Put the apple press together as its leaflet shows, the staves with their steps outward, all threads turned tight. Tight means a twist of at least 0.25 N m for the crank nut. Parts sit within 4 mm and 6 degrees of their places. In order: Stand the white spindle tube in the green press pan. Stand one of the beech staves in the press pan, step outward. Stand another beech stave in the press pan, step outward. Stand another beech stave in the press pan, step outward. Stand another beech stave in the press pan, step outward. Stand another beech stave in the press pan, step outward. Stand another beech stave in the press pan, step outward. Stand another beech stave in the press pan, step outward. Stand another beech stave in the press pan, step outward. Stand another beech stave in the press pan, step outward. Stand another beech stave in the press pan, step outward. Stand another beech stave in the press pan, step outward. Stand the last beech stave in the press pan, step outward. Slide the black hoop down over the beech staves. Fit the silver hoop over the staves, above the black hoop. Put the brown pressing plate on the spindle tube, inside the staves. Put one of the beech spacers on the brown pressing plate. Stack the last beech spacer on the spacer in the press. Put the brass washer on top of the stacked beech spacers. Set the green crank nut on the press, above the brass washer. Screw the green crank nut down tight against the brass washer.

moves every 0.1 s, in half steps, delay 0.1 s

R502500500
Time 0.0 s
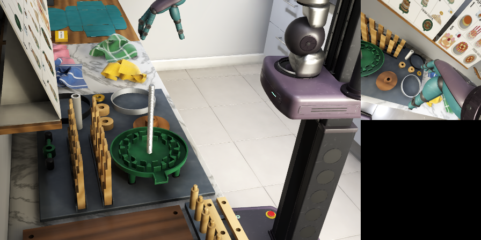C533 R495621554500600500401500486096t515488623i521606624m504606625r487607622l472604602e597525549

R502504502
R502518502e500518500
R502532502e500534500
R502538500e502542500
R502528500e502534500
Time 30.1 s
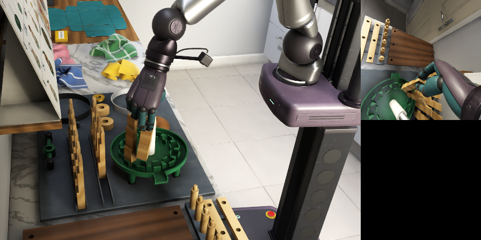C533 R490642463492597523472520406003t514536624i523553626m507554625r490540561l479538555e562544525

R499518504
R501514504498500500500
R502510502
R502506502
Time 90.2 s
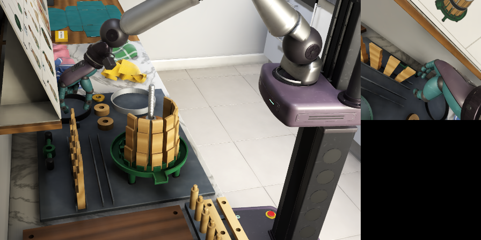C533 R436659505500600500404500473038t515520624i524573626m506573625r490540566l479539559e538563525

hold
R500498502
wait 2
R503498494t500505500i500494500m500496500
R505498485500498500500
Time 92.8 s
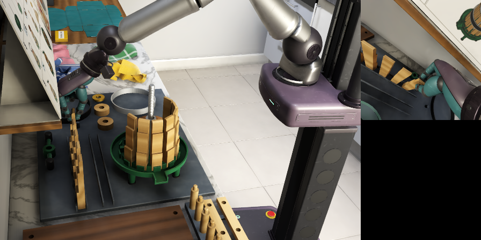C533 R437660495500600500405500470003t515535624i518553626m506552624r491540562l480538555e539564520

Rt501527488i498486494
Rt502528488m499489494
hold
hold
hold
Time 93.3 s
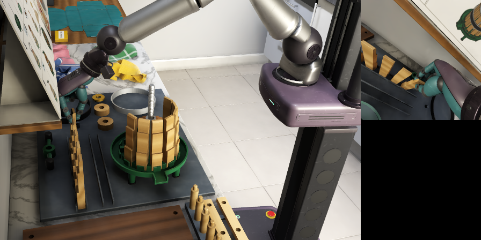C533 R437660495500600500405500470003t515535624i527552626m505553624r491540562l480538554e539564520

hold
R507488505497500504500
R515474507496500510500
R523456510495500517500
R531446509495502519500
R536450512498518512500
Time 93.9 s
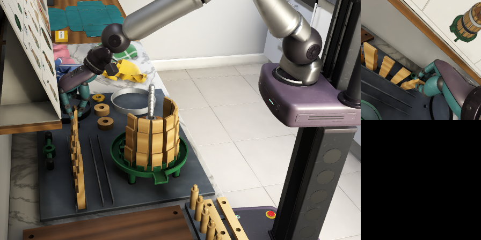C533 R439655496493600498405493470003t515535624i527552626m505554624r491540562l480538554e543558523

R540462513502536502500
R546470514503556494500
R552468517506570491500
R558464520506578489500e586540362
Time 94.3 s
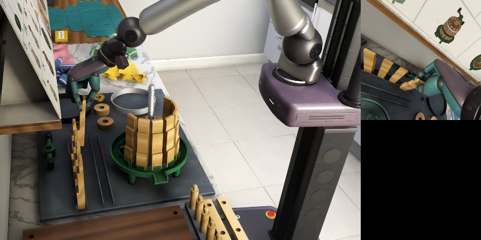C533 R445650498491600500401491487003t514535624i526552626m505554624r491540562l480538554e552555513

R561462522506580489500e575548381
R561466524504582488500e559552404
R563472525502582486500e544552422
R565478525500582486500
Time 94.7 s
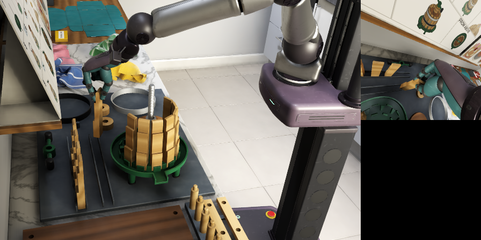C533 R456645502499600504405498532003t514535624i526552626m505554624r491540562l480538554e566562492

R567482525498582486500
R567486525496582485500
R568490528494582485500
R568494528494580487500
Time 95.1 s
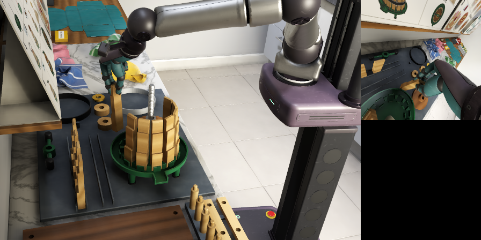C533 R468641506510600499436507577003t514535624i526552626m505554624r491540562l480538554e570569484

R570496530492580488500
R572498528490580488500
R572498528489580490500e492508499
R570498528489578490500e494504501
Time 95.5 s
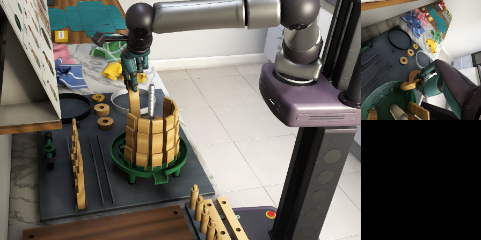C533 R479641510513599489473514595003t514535624i526552626m505554624r491540562l480538554e570570483

R564498527489572492500e498500502
R551498521491556494500
R538500516492538497500
R521500510496520497500
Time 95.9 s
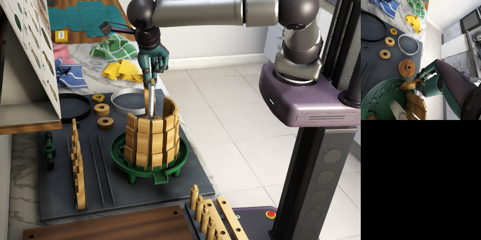C533 R489641513510597478515520597003t514535624i526552626m505554624r491540562l480538554e569570483

hold
hold
hold
R502506500499508494500
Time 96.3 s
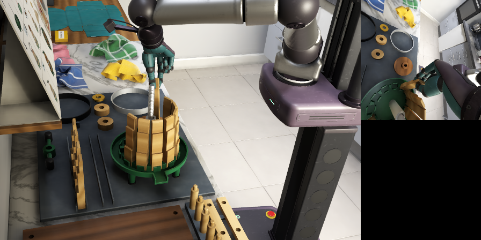C533 R492641514509597476524521595003t514535624i526552626m505554624r491540562l480538554e569570484

R503514496498514488500
R503518496500514490500
R502516498499508494500
R504512503
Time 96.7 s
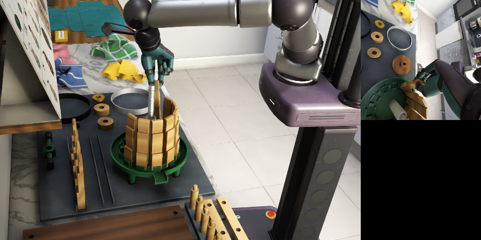C533 R492643513512596475530520593003t514535624i526552626m505554624r491540562l480538554e566572484

R502508502
R499504504502500500500
R500500500506500503500
R507498485517500507500
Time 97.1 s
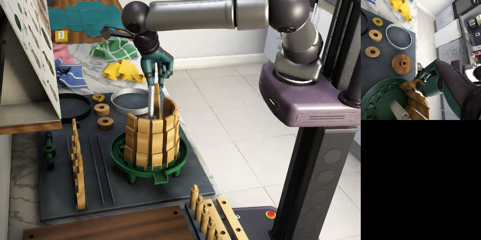C533 R492645514512596475532520593003t514535624i526552626m505554624r491540562l480538554e565573483

R516498468529500511500
R519502459534500514500
R519508459532500514500
R513516470523500510500
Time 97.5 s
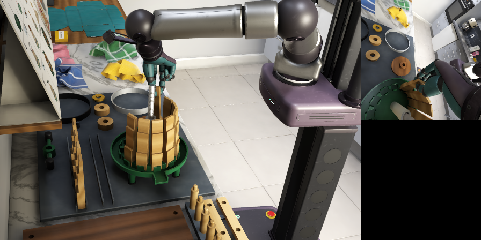C533 R493645509507599488531509595003t514535624i526552626m505554624r491540562l480538554e570577478

R509520481515500505500
R505514493
hold
hold
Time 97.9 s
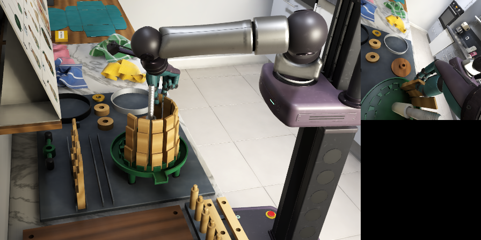C533 R495648505503600500531499595003t514535624i526552626m505554624r491540562l480538554e574582474

hold
R502496502t501515495i497494497m500494497
R502492502t500499500i500499500m500499500
R502488502t500498500i500502500m500502500
R502482502t500496500i500504500m500504500
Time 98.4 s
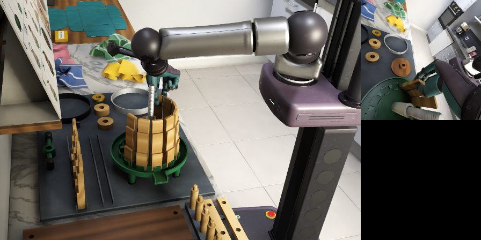C533 R495648505503600500531499595005t514534624i527553626m505555625r491540562l480538554e574582474

R504466503t500492500i501513499m500511500r500500501l500500501
R504450503t501483499i500526498m500517500r500500502e505488505
R502458502t501489500i500519499l500501504e505490505
R499476504500496500500t501496500i498510499m501508500r500500502l500501503
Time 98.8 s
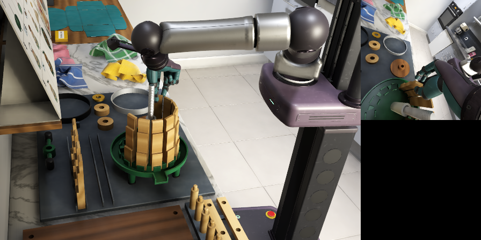C533 R495642505503600500531499595034t515521624i527570626m505569625r491540563l479538555e575580475

R487496508500474502500i498500500r500500502l500501503
R471506513500448502500i498499500
R448516507500420502500
R430524496500402502500l500500501
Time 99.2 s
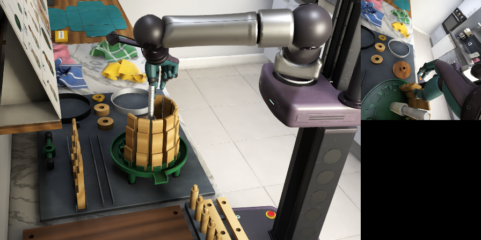C533 R492641506503600500513500599039t515520624i524574626m506573625r491540565l479539559e578577475

R415528488500392502500
R412530483500388502500
R410530483500386502500e487460530
R410530483499386504500e470450546
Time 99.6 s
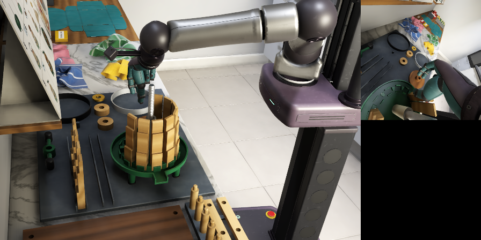C533 R477646504503600501451500587038t515520624i524574626m506573625r491540566l479539560e577572479

R410530483497386504500e446440568
R412530483497386504500
R416528484497392504500
R419524484497398504500
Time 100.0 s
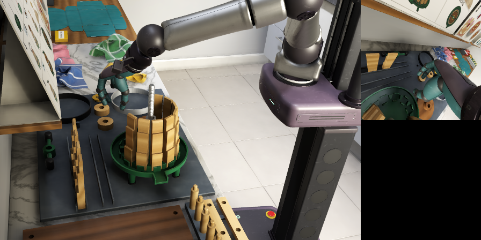C533 R461653501502600501407502538038t515520624i524574626m506573625r491540566l479539560e565561494

R423520485495406503500
R427518488495410503500
R432512482495430503500e404510622
R438510473
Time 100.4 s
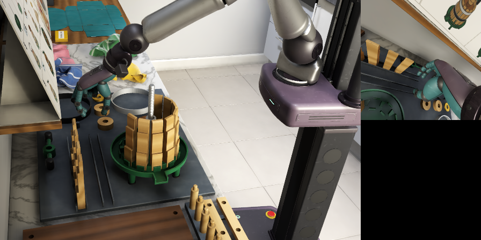C533 R450657498502600502401502489038t515520624i524574626m506573625r491540566l479539560e550557513

R451510467495484503500
R465512470
R478508484
R489504494
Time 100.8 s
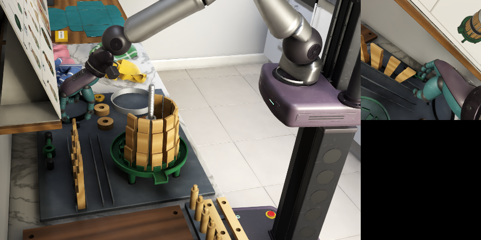C533 R440659493500600500404500471038t515520624i524574626m506573625r491540566l479539560e541562519

R498500500
hold
hold
R503498494t500505500i500494500m500496501
R507498485500498500500
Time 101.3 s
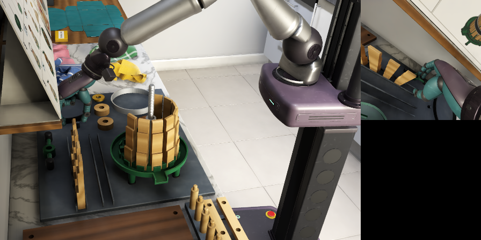C533 R439660492500600500404500471038t515520624i524574626m506573625r491540566l479539560e540564519

R509498469t500505500i500494500m500495500
R513498458t500504500i500494500m500494500
R513500460500498500500t500504500i500494500m500494500
R511500469t500504500i500494500m500494500
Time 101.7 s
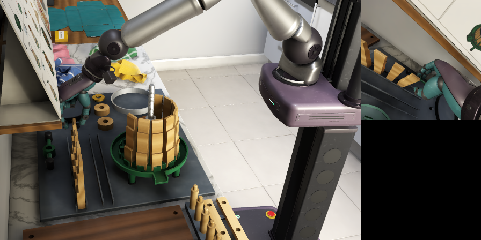C533 R440660487500600500404500470026t515526624i524566626m506568626r491540566l479539560e541564516

R507500485t500505500i500493500m500494500
R505498495t500504500i500493500m500494500
Rt500504500i500493500m500494500
Rt500505500i500493500m500494500
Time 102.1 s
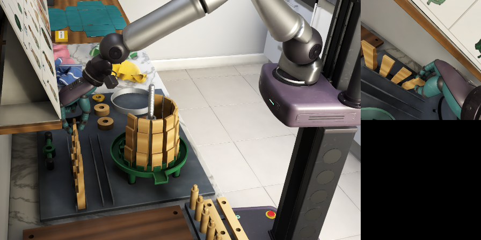C533 R441660483500600500405500470013t515531624i524558626m506560626r491540566l479539560e542565513

Rt499505500m500494499
Rt500501500i499496499
Rt501512496i498492497m500495497r499500499l500501499
Rt502523491i496488495m499492495r499500497l500500497
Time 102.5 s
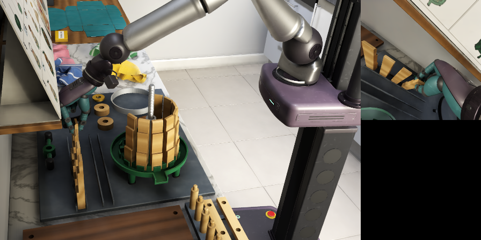C533 R441660483500600500405500470006t515532625i524553626m506554626r491540566l479539560e542565513

Rt504531486i496485493m499489493r500500497l501500497
Rt504529487r500500497l501501497
Ri495484493m499487494r500500497l501501497
hold
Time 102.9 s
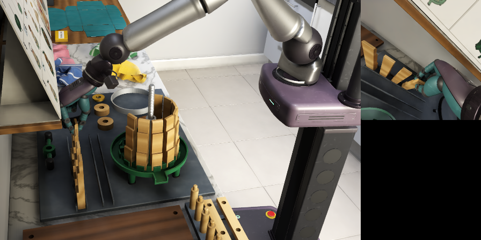C533 R441660483500600500405500470003t516535624i527552626m506554625r490540562l479539556e542565513

Ri494489496m500488494r500500498l501498499
hold
Rt503529488
Rt502529488i494488495
